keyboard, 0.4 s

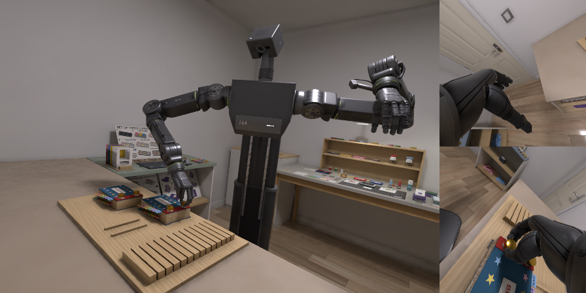R -104 325 844, -1 100 2, 70 2 -71, 18, tips 12 26 104, 20 56 105, 6 57 105, -8 34 48, -18 34 44. L 430 -19 609, 0 100 0, 29 0 96, 81, tips 13 10 103, 18 -89 104, 3 -90 105, -11 -90 102, -24 -88 86. Base. Camera 400, 1 12 99, 99 -10 0

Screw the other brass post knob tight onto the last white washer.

R> d1 e45 x15 middle -1 -1 0 little 0 1 -1 L> a1
